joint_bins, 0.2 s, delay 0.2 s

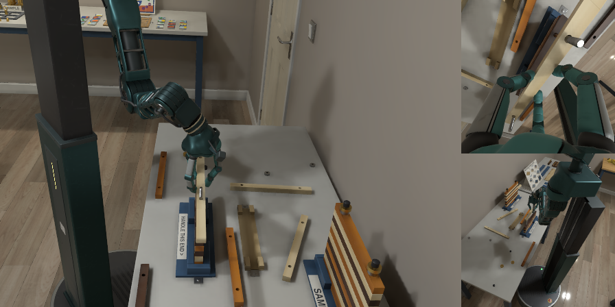R joints 99 24 95 37 -96 126, 76 -455 214, 1 -2 -100, -83 56 -2, 40, tips 0 -15 156, 30 17 153, -30 17 153. Torso joints 836. Base. Camera -486 -1252 864, 55 67 -50, 79 -61 6

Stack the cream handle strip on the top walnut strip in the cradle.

128 125 113 129 143 117 42 128 128 128 128 128 128 128 128 128 128 128 128 128
